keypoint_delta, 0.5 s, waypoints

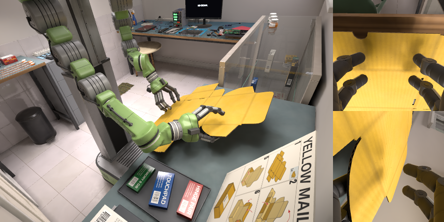R 136 423 471, 92 16 36, -2 -90 44, 41, tips 19 -29 146, 18 29 146, -18 29 146, -18 -29 146. L -27 539 758, 51 79 -34, 56 0 83, 67, tips 19 42 147, 18 -41 147, -18 -40 147, -18 40 147. Base. Camera 544, -6 61 79, 100 10 0

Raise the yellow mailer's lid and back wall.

R501499499500504499499496502t500500500i500500500m500500500r500500500 L549452496531485515498486467t500514500i500485500m500484500r500516500 B500500500
